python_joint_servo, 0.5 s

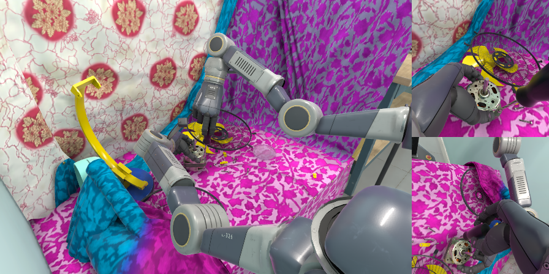R joints -17 82 28 29 4 -116 -115, 605 -28 191, 20 2 -98, -60 79 -11, 20, tips 16 28 124, 24 63 125, 6 64 125, -10 43 56, -21 38 54. L joints 2 63 -31 28 75 -60 -14, 676 -16 59, -28 -58 -77, -91 42 0, 68, tips 16 -5 125, 24 -88 126, 7 -89 125, -10 -43 56, -22 -41 51. Torso joints 480. Camera 73 441 675, 61 -52 -59, -66 -75 -2
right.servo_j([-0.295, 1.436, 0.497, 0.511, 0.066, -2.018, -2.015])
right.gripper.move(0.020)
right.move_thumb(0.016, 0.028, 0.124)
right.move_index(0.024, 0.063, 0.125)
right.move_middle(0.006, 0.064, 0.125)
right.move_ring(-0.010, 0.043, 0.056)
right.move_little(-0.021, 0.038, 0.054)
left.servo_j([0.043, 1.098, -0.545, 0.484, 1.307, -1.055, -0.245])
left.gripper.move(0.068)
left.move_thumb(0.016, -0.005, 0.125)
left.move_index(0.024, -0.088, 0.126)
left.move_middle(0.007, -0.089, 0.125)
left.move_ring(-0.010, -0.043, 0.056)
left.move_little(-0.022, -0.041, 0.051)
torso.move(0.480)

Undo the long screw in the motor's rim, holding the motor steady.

right.servo_j([-0.274, 1.418, 0.392, 0.529, 0.181, -2.025, -1.981])
right.gripper.move(0.005)
right.move_thumb(0.016, 0.040, 0.120)
right.move_index(0.023, 0.056, 0.123)
right.move_middle(0.006, 0.059, 0.123)
right.move_ring(-0.011, 0.044, 0.055)
right.move_little(-0.020, 0.038, 0.054)
left.servo_j([0.044, 1.099, -0.546, 0.487, 1.306, -1.056, -0.241])
left.gripper.move(0.053)
left.move_thumb(0.019, -0.047, 0.117)
left.move_index(0.022, -0.067, 0.124)
left.move_middle(0.006, -0.066, 0.121)
left.move_ring(-0.011, -0.043, 0.056)
left.move_little(-0.021, -0.041, 0.051)
